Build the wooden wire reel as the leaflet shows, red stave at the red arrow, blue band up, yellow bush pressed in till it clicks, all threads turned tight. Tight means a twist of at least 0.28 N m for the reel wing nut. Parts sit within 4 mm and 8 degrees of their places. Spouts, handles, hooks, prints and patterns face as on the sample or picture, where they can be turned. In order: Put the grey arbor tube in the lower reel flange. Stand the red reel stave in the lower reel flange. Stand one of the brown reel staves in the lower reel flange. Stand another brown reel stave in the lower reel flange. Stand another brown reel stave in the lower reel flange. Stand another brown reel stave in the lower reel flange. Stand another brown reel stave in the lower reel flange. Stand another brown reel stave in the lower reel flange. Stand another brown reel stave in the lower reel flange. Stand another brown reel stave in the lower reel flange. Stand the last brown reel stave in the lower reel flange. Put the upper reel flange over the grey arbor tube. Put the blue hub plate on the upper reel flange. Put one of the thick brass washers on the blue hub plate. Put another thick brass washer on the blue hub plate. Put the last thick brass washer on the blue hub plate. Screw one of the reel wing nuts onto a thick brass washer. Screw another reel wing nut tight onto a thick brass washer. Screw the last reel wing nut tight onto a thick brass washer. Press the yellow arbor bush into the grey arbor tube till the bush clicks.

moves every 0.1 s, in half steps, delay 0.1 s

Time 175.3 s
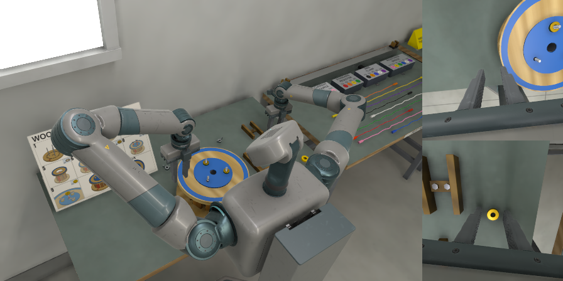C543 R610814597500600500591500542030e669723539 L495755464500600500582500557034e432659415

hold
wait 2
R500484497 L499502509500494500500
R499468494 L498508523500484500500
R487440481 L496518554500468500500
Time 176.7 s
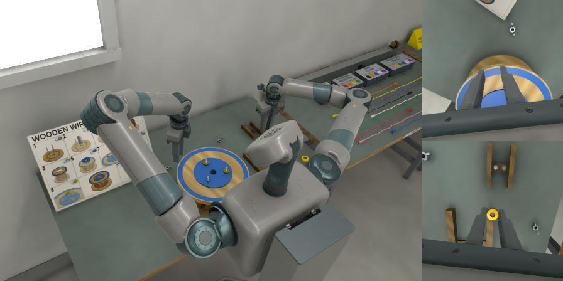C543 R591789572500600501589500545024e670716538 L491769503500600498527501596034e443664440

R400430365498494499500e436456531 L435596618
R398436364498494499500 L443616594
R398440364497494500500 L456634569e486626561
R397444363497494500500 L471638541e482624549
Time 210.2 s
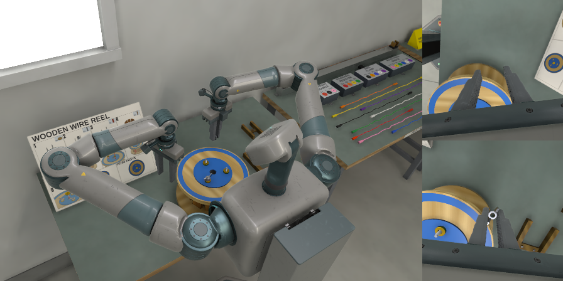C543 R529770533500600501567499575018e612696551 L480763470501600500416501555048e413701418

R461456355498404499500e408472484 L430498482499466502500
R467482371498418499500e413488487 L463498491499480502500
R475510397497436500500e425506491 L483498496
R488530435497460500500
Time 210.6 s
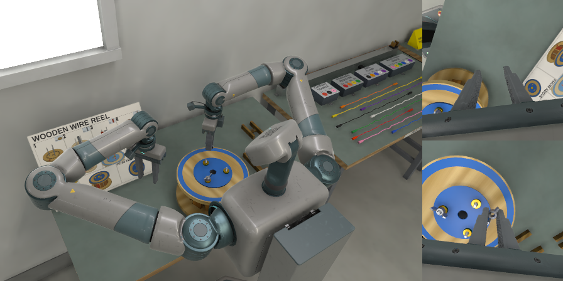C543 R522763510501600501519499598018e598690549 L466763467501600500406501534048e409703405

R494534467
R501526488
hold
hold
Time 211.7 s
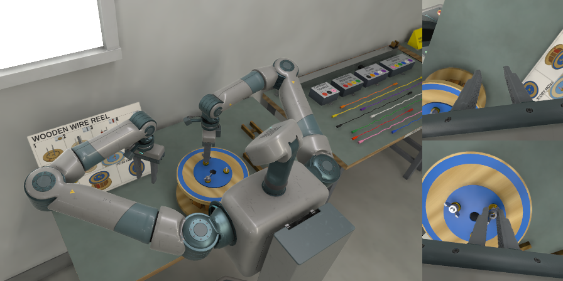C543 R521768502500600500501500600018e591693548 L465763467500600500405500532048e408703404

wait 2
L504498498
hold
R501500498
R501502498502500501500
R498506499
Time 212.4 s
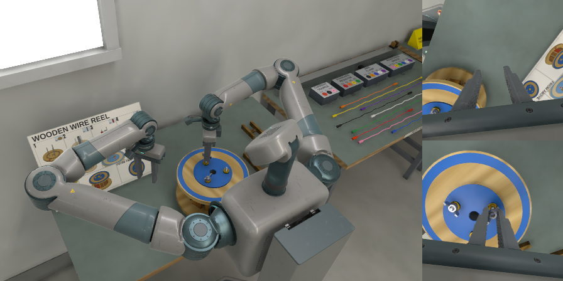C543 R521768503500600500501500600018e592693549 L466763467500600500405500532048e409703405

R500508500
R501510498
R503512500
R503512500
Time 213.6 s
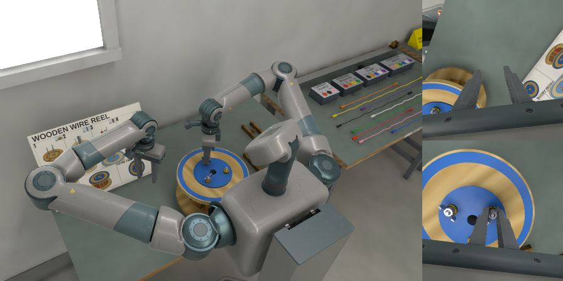C543 R521773503500600500501500600018e591696549 L466763467500600500405500532048e409703405

R503498500500594500500e501482496
R503498500502632501500
R503498500502646501500e500472493
R503498500500652503500e501470491
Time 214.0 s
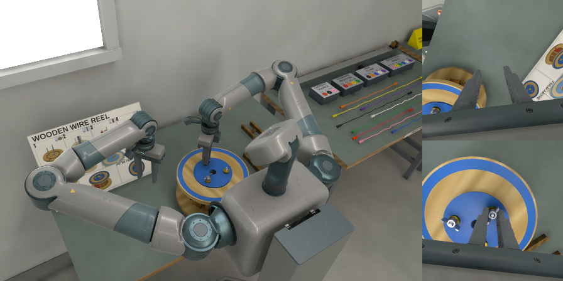C543 R521773503500600501539499592018e591694549 L466763467500600500405500532048e409703405

R503498500500654503500
R503498500502654501500e498466489
R503498500502654501500
R503498500500654503500e499466487
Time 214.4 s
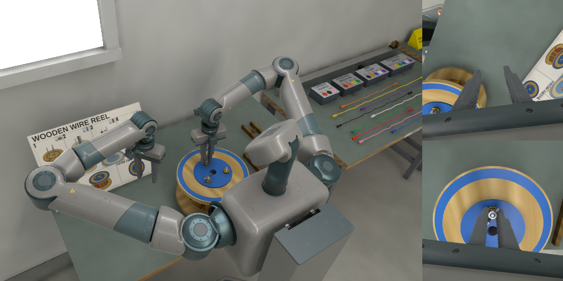C543 R521774503500600500595500533018e591689547 L466763467500600500405500532048e409703405

R503498500500654503500
R503498500502654501500e498462486
R503498500502654501500
R503498500502654501500e496460482
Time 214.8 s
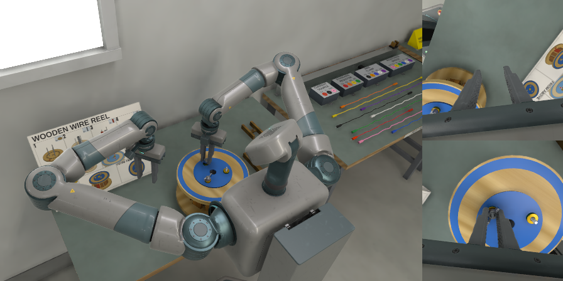C543 R521774503500600500587500450018e591684545 L466763467500600500405500532048e409703405

R503498500502654501500
R503498500502654501500e493458478
R503498500502654501500
R503498500502654501500e491456474
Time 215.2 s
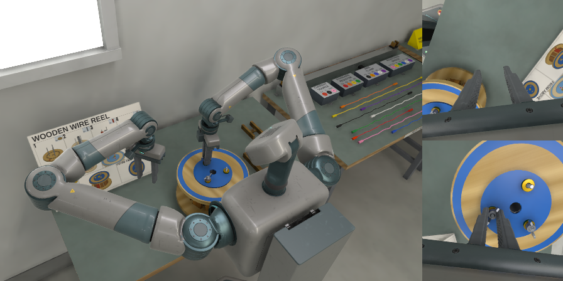C543 R521774503500600500520500402018e590677542 L466763467500600500405500532048e409703405

R503498500502654501500
R503498500502654501500e488452469
R503498500502654501500
R503500500502654501500
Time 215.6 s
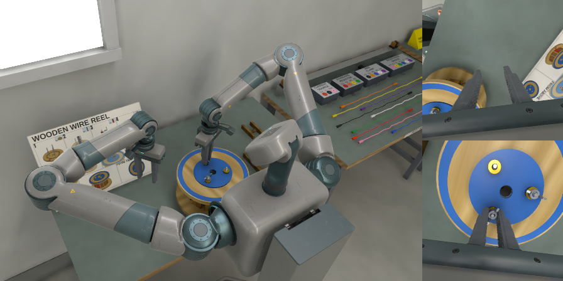C543 R521774503500600500440500420018e589670538 L466763467500600500405500532048e409703405

R503500500502654501500e481448462
R503500500502654501500
R503500500500654500500
R503500500500654500500e475444448
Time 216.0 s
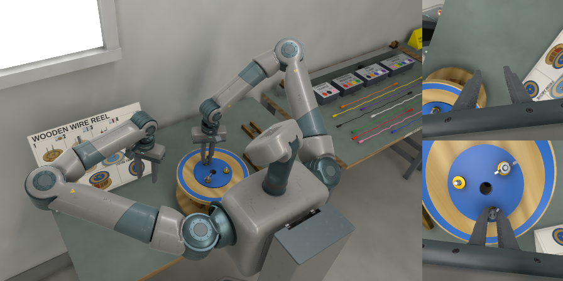C543 R521774503500600500400500493018e587662532 L466763467500600500405500532048e409703405

R503500500500646500500
R503498500500606500500
R503498500500560500500
hold
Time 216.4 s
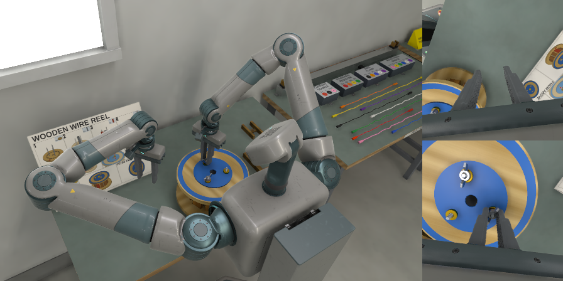C543 R521774503500600500425500566018e584653524 L466763467500600500405500532048e409703405

hold
hold
hold
R503498500500452500532
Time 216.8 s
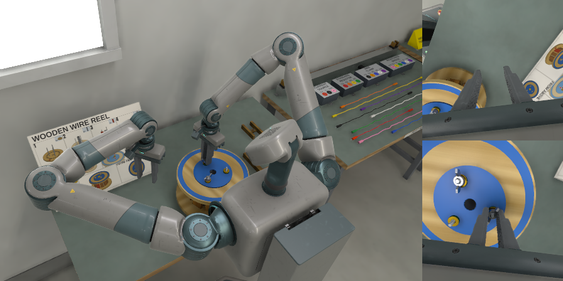C543 R521774503500600500432500573018e583652523 L466763467500600500405500532048e409703405

R501498498500402500500
R503500500500360500500
R503500500500344500500
R503500500500340500500e517562552
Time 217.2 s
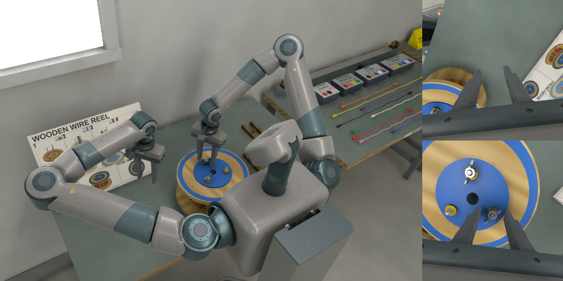C543 R520774503500600500409500540050e585657528 L466763467500600500405500532048e409703405

R503498500500338500500
R503498500502338501500
R503498500502338501500e513554536
R503498500500338500500
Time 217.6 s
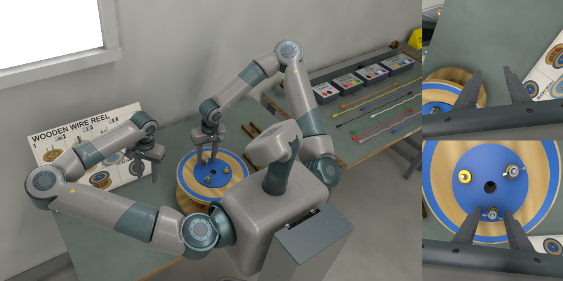C543 R520774503500600500411500454050e588666536 L466763467500600500405500532048e409703405

R503498500500338500500
R503500500500340500500e506554529
R503500500500342500500
R503498500500344500500
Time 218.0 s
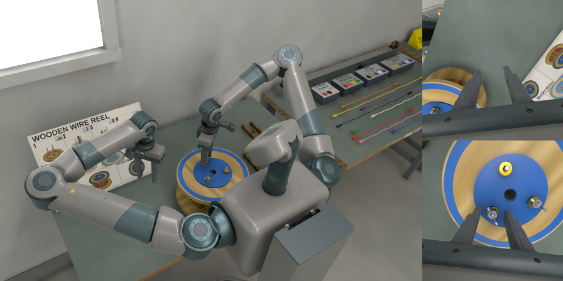C543 R520774503500600500480500402050e590675541 L466763467500600500405500532048e409703405

R501498498500346500500e503542520
R501498498500346500500
R501498498500346500500
R504500498500344500500e501538516
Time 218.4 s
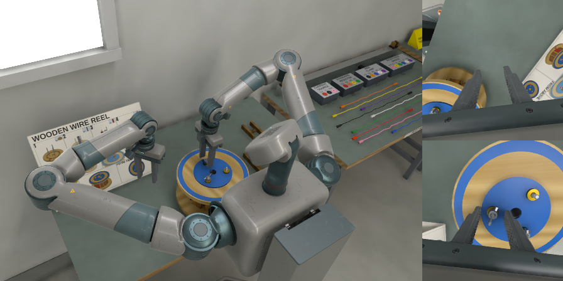C543 R520774503500600500561500421050e591681544 L466763467500600500405500532048e409703405

R503498500502344501500
R503498500502346501500
R503498500501346498500e501534513
R503500500501346498500
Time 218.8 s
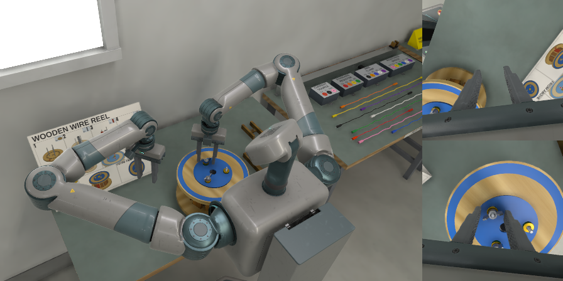C543 R520773503499600500600501495050e591687547 L466763467500600500405500532048e409703405

R503498500501346498500
R502500497500346500500e499532509
R503498500500344500500
R503498500500344500500
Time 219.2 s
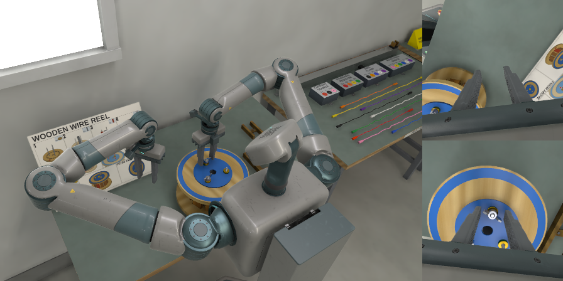C543 R520773503500600501570500571050e591693548 L466763467500600500405500532048e409703405

R503498500500344500500e498528506
R503498500501360498460e496540509
R501498498502402501460
R501500498502448501461
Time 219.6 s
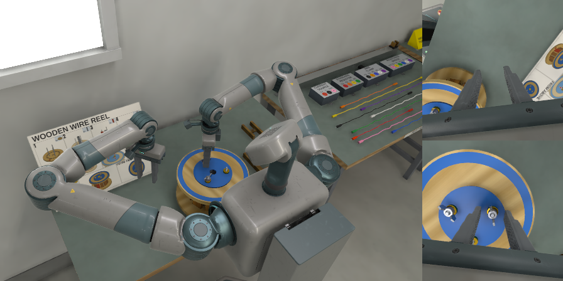C543 R521773503500600500493500600047e591697549 L466763467500600500405500532048e409703405

R503500500
hold
hold
hold
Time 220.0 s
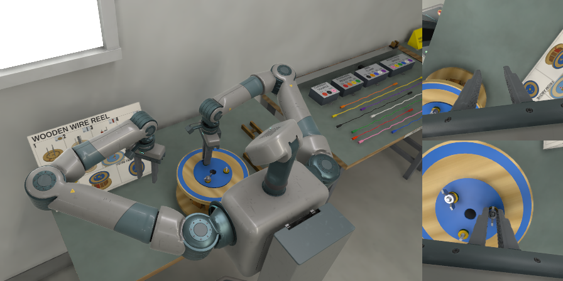C543 R521773503500600500470500595018e591700550 L466763467500600500405500532048e409703405

R503500500500548500500
R503500500500594500500
R503500500500634500500e499480494
R503500500500648500500
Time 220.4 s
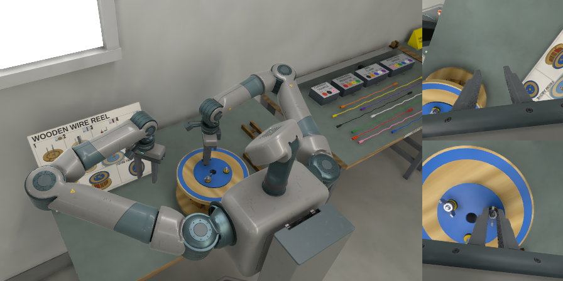C543 R521773503500600500499500600018e591699550 L466763467500600500405500532048e409703405

R503500500500652500500
R503500500500654500500e502472494
R503500500500654500500
R503500500500656500500
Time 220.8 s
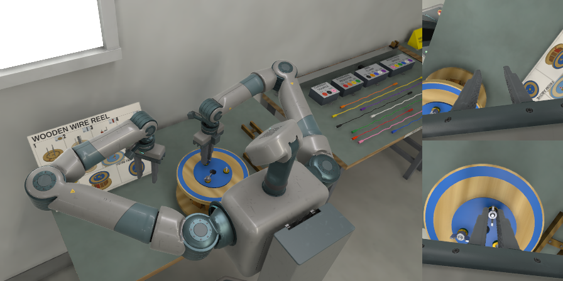C543 R521773503500600500573500568018e591695549 L466763467500600500405500532048e409703405

R503500500500656500500e499472492 L503498500
R503500500500656500500
R503500500500654500500
R501500498500654500500e498468489
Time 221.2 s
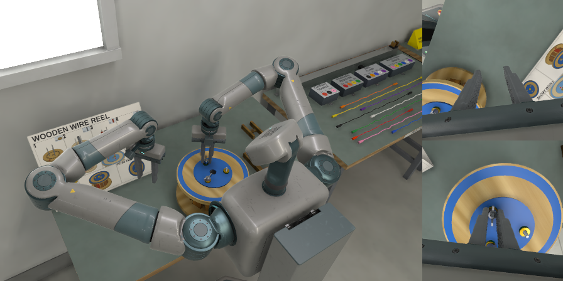C543 R521773503500600500599500489018e591690548 L466763467500600500405500532048e409703405

R501500498502654501500
R501500498502656501500
R501500498502656501500e498464486
R501500498502656501500
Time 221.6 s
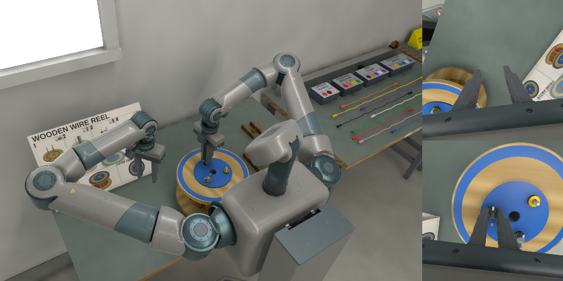C543 R521774503500600500557500418018e591685546 L466763467500600500405500532048e409703405

R501500498502654501500e494462484
R501500498502654501500
R501500498502654501500e494458481
R503500500502654501500
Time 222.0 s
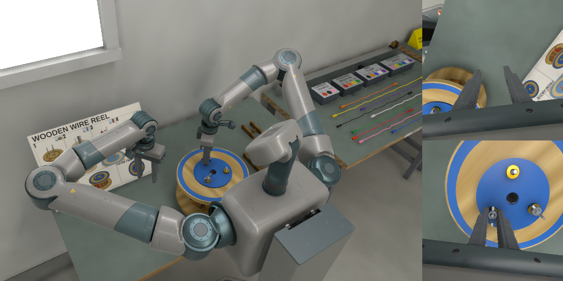C543 R521774503500600500475500403018e590679543 L466763467500600500405500532048e409703405

R503500500502656501500e491454474 L501498498
R503500500502658501500
R503500500502660501500
R503500500502662501500e486450465
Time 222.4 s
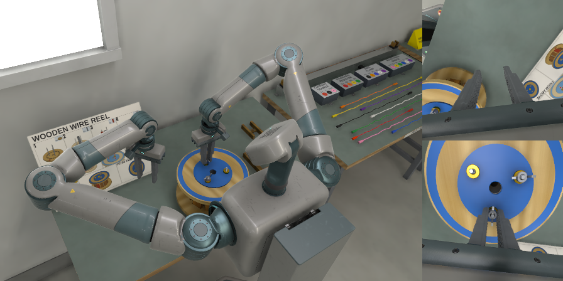C543 R521774503500600500410500456018e589672539 L466763467500600500405500532048e409703405

R503500500502662501500
R503500500500662500500
R503500500500654500500e480446456
R503500500500614500500
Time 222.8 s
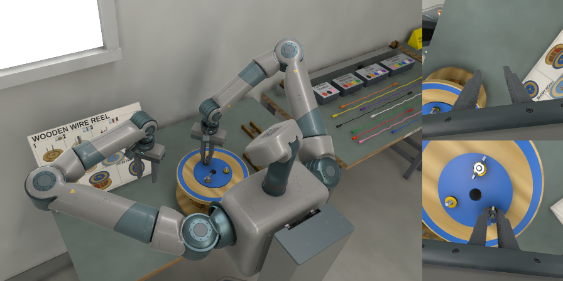C543 R521774503500600500409500542018e588664534 L465763467500600500405500532048e409703405

hold
hold
hold
hold
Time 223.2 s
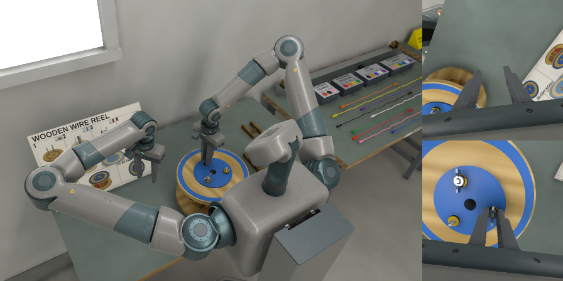C543 R521774503500600500432500573018e586658529 L465763467500600500405500532048e409703405

hold
R503500500500450500533
R503500500500400500500
R503500500500358500500
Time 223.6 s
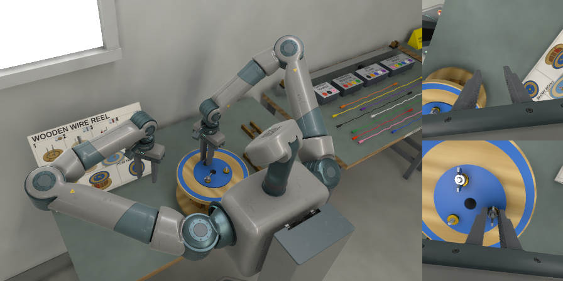C543 R521774503500600500424500565039e586658529 L465763467500600500405500532048e409703405

R502498501502344501500
R503498500502340501500e512554538
R503498500502338501500
R501498498500340500500
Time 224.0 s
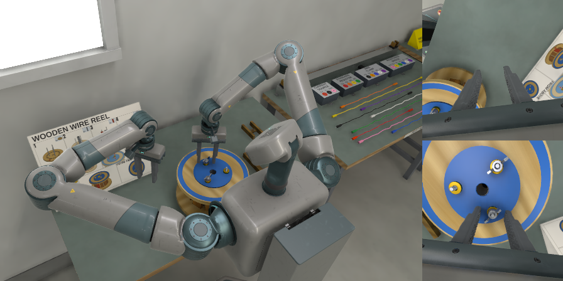C543 R521774503500600500401500486051e588667536 L466763467500600500405500532048e409703405

R501498498500342500500
R503500500500344500500e506548526
R503500500500346500500
R503498500500346500500
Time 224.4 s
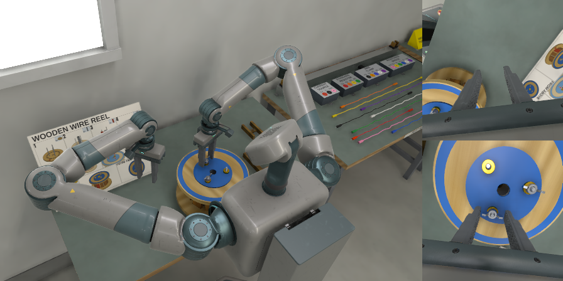C543 R520774503500600500447500415051e590675541 L465763467500600500405500532048e409703405

R503498500500346500500e503544520
R503500500500346500500
R503500500500346500500
R503500500500346500500e501538516
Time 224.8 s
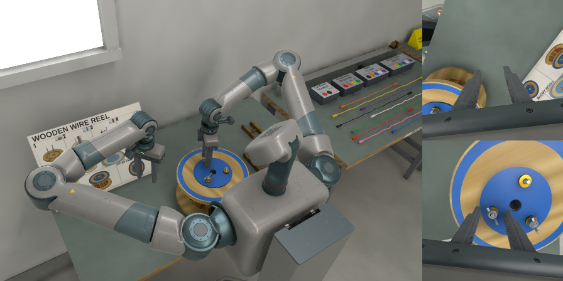C543 R521774503500600500529500404051e591682544 L466763467500600500405500532048e409703405

R503498500500344500500
R503498500500344500500
R502498497500344500500e499536512
R501500498502346501500
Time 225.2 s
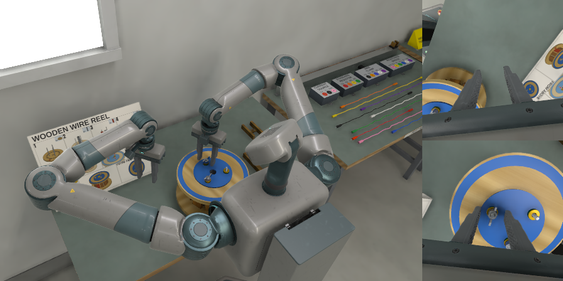C543 R521774503500600500591500459051e591688547 L466763467500600500405500532048e409703405

R501498498502346501500
R503498500500346500500e499532509
R503498500501346498500
R503500500501346498500
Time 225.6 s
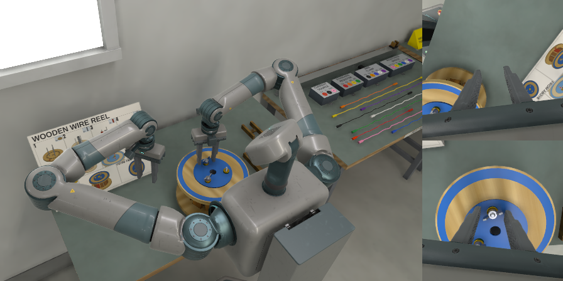C543 R521774503500600500591500542051e591693548 L466763467500600500405500532048e409703405

R503500500501346498500e497530508
R503500500500344500500
R503498500500344500500e499524504
R502498497500352500460e495540507
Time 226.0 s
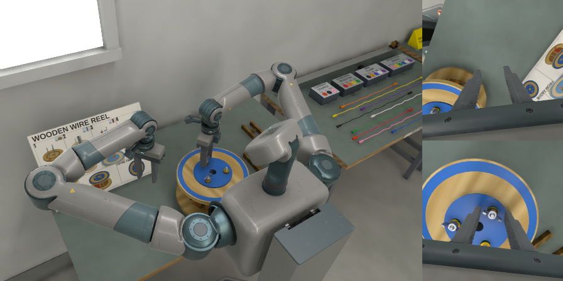C543 R520774503500600500528500596051e591698550 L465763467500600500405500532048e409703405

R502498497500394500460
R503498500500440500460
hold
hold
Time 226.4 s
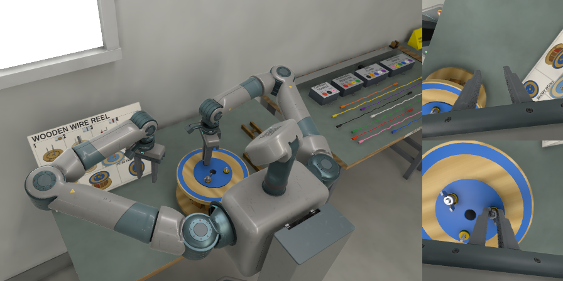C543 R521774503500600500472500596018e590702551 L466763467500600500405500532048e409703405

hold
hold
R503500500502544501500
R503500500502590501500
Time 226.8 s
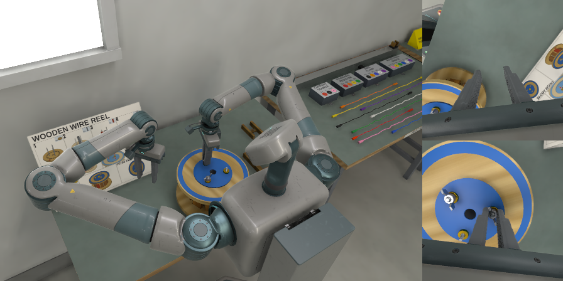C543 R521774503500600500471500596018e591703551 L465763467500600500405500532048e409703405

R503500500500628500500
R503500500500642500500e501480496
R503500500500646500500
R503500500502648501500
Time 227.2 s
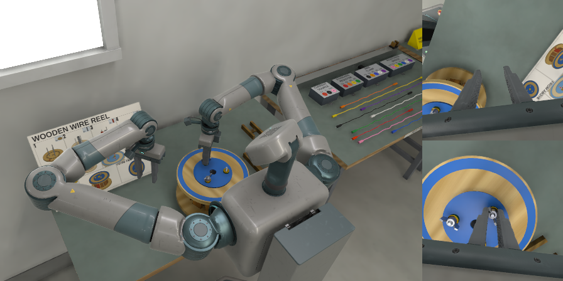C543 R521774503500600500536500593018e591701550 L466763467500600500405500532048e409703405

R503500500502648501500e499474494
R503500500500648500500
R503500500500648500500
R503500500502648501500e500474493
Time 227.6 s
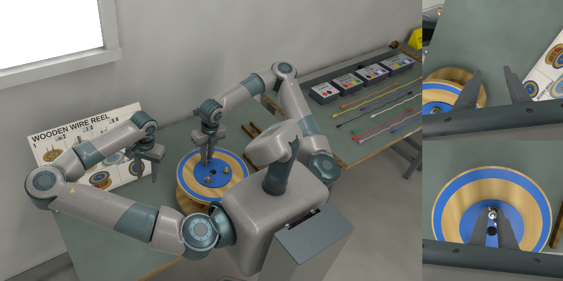C543 R521774503500600500593500538018e591697549 L466763467500600500405500532048e409703405

R503500500502648501500
R503500500502648501500e500468490
R503500500502648501500
R503500500502648501500
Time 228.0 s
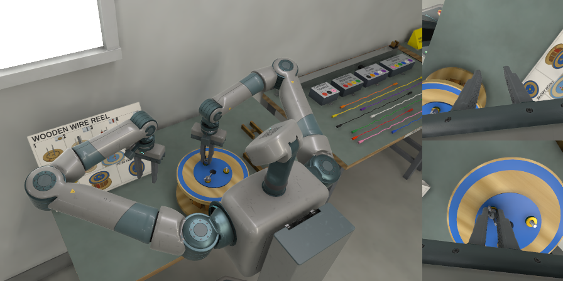C543 R521774503500600500591500458018e591692548 L466763467500600500405500532048e409703405

R503500500502648501500e497470490
R503502500502648501500
R503502500502648501500e496466488
R503502500502648501500
